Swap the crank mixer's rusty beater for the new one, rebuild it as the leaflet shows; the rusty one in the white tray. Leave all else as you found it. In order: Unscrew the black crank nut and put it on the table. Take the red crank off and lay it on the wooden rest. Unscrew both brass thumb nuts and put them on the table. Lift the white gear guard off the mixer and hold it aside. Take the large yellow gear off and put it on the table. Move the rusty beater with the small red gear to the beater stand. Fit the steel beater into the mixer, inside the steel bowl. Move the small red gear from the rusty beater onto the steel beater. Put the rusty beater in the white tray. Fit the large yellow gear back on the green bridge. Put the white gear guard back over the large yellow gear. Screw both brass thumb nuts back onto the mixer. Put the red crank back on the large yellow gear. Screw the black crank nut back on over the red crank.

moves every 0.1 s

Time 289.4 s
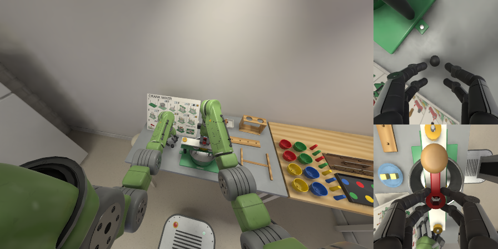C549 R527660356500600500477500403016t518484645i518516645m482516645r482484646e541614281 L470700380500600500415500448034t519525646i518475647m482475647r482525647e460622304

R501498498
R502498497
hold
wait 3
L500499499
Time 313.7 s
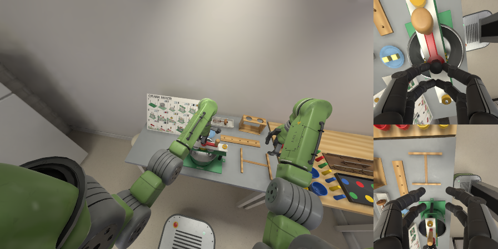C549 R606639330500600501478501402040t519472647i518528647m482528646r482472646e569602266 L523661359499600499443499418019t519518646i518483646m482494642r482506642e481610295

L505499505500554499500
L506499504500554499500
L506499502501554500500
L507499500501554500500
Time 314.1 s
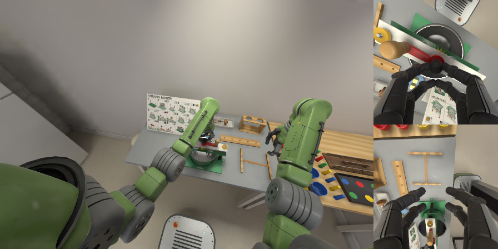C549 R606639330500600501478501402040t519472647i518528647m482528646r482472646e569602266 L526661360499600500401499486019t519518646i518483646m482494642r482506642e483613298

L507499499500554500500
L506499497500554500500
L506499496500554500500
L505499494500554500500
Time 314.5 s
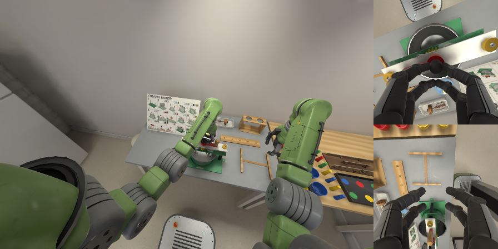C549 R606639330500600501478501402040t519472647i518528647m482528646r482472646e569602266 L529661360499600500422499563019t519518646i518483646m482494642r482506642e485615298

L504499493500554499500
L502499492500554499500
L501499492500554500500
L499499492500554500500
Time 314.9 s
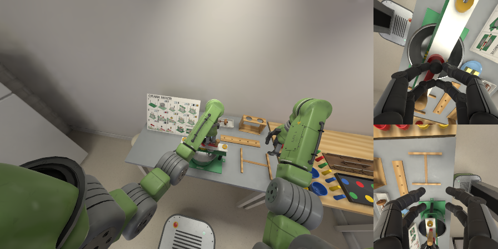C549 R606639330500600501478501402040t519472647i518528647m482528646r482472646e570602266 L531661356500600500493500600019t519517646i518483646m482494642r482506642e486619297

L498499491500554500500
Re501501501 L496499492500555500500e497502495
L494499492500555500500
L493499493500554500500t499486494i500523490
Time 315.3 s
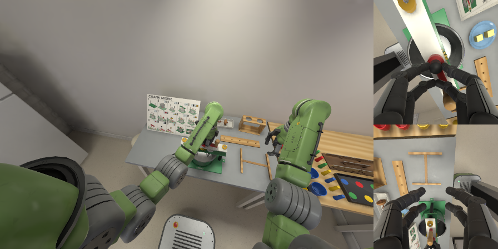C549 R606640330500600501478501402040t519472647i518528647m482528646r482472646e569603266 L530662353500600500569500573019t519517646i518482646m482494642r482506642e485622294

L492499495500554500500
L491499496500554500500
L491499498500550500500
L494499499500531500500
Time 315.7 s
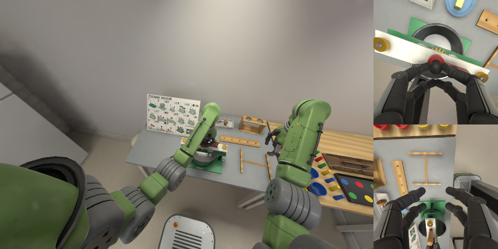C549 R606640330500600501478501402040t519472647i518528647m482528646r482472646e569603266 L527662352500600500600500501019t518517646i518483646m482494642r482506642e483626294

hold
Lt500488496i499519493m500507497r500493497
Lt500493498i499512496m500501500r500499500
Lt500496499i499508498m500499501r500501501
L499499499500499500500t500498499i500503499m500500499r500500499
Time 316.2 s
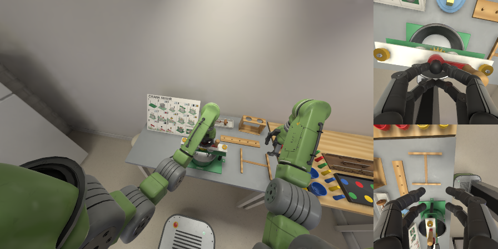C549 R606640330500600501478501402040t519472647i518528647m482528646r482472646e569603266 L526662352500600500600500492020t518518646i518482646m482493643r482507643e483626294

L499499499500497500500t500500499i500500499m500501499r500499499
L500499500500496500500t500500499i500499499m500500499r500500499
L500499501500496499500t500501500i500499500m500499500r500501500
L499498502501496499500t500502500i500498500m500498500r500502500
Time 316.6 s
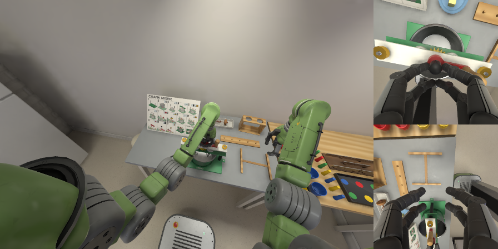C549 R606640330500600501478501402040t519472647i518528647m482528646r482472646e569603266 L527662352500600499600500497023t518519646i518480646m482493643r482508643e483626294

L499498502501493500500t500505500i500495500m500492501r500508501
L500499503500475500500t500505500m500487502r500512502
L502499503500456500500t500502500i500497500m500487503r500513503
L503498503500448500500t500501501m500490503
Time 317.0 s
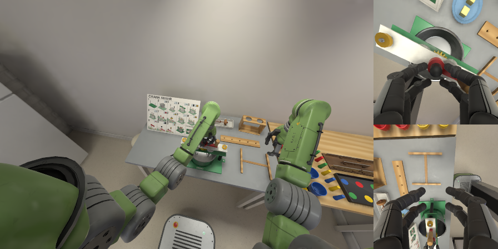C549 R606640330500600501478501402040t519472647i518528647m482528646r482472646e569603266 L527661354500600500597500524032t518524646i518476646m482484644r482516644e484624295

L503499502500446500500r500506502
L501499502500446500500m500497501
L500499502500446500500
L500499503500446500500
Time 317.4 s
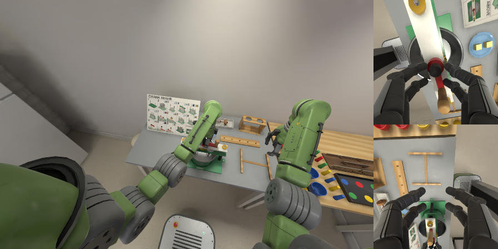C549 R606640330500600501478501402040t519472647i518528647m482528646r482472646e569603266 L528661355500600500539500592033t518525647i518476646m482476646r482524646e484619295

L500499503501446500500r500501500
L499499503501447500500
L498499503500446499500
L496499503500446499500
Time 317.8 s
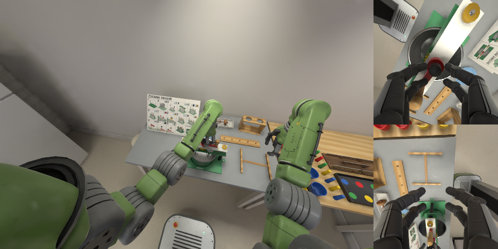C549 R606640330500600501478501402040t519472647i518528647m482528646r482472646e569603266 L529661357500600500459500591033t518525647i518476646m482476646r482524646e484614296

L496499502500447500500
L496499503500447500500
L496499504500446500500
L494500505500446500500
